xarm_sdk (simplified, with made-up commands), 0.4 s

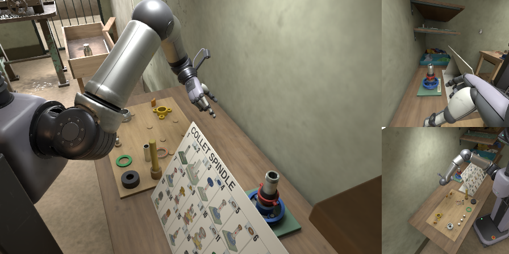R 419 -378 238, 5 -68 -73, -100 -9 2, 53, tips 13 -5 104, 12 83 105, 6 37 62, -8 34 55. Base. Camera -295 -461 730, 76 17 -62, 21 -98 -1
arm.set_servo_cartesian([419.4, -378.1, 238.3, 178.6, -43.3, -83.9])
arm.set_gripper_position(555)
arm.move_thumb(13.0, -5.2, 104.3)
arm.move_index(12.1, 83.3, 105.1)
arm.move_middle(5.6, 36.9, 61.7)
arm.move_ring(-8.4, 33.7, 55.1)
base.move(0.0, 0.0, 0.0)

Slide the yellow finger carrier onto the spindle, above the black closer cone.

arm.set_servo_cartesian([454.0, -344.3, 238.4, 178.8, -42.9, -73.6])
arm.set_gripper_position(558)
arm.move_thumb(13.1, -4.8, 104.3)
arm.move_index(12.2, 83.3, 105.2)
arm.move_middle(5.7, 37.0, 61.7)
arm.move_ring(-8.4, 33.9, 54.9)
base.move(-0.1, -0.1, 0.0)
